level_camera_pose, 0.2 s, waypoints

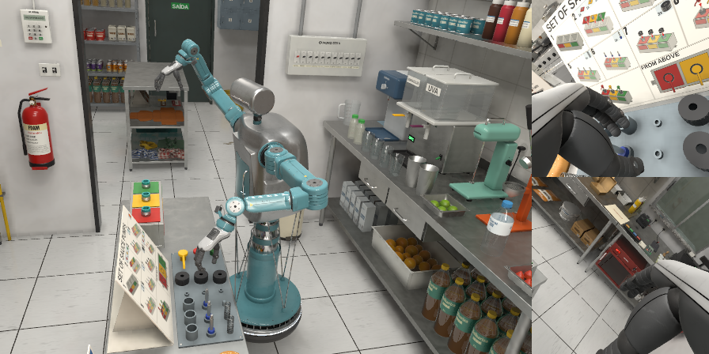R -430 552 2129, 0 100 0, -94 0 -34, 96, tips 15 -12 123, 21 106 124, 4 106 125. L -130 919 1235, 0 100 1, 67 -1 74, 40, tips 14 -19 125, 24 -75 126, 6 -74 126. Base. Camera 1039, 3 42 91, 100 -8 0
R392638782500600500406500466096t500500500i500500500m500500500 L468730559500600501567499574040t500500500i500500500m500500500 B500500500

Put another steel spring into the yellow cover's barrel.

R393638782 L475732547499600500564500577040m500501500
